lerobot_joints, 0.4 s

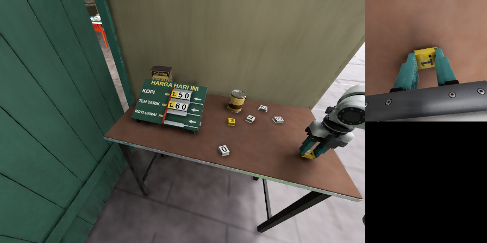R joints 143 90 -107 132 79 -77 -122, 351 -408 35, 0 0 -100, -93 -37 0, 31. Torso joints 301. Base. Head -49 43. Camera 497 133 474, 48 -55 -68, -75 -66 0
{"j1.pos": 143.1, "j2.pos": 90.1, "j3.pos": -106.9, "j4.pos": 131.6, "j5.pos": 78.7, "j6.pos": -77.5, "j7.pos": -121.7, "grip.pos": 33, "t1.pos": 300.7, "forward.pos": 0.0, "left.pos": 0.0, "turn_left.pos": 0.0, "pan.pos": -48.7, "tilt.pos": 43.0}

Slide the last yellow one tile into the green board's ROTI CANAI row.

{"j1.pos": 135.3, "j2.pos": 91.2, "j3.pos": -102.3, "j4.pos": 137.6, "j5.pos": 81.7, "j6.pos": -81.0, "j7.pos": -108.8, "grip.pos": 22, "t1.pos": 300.7, "forward.pos": 0.0, "left.pos": 0.0, "turn_left.pos": 0.0, "pan.pos": -48.6, "tilt.pos": 43.0}
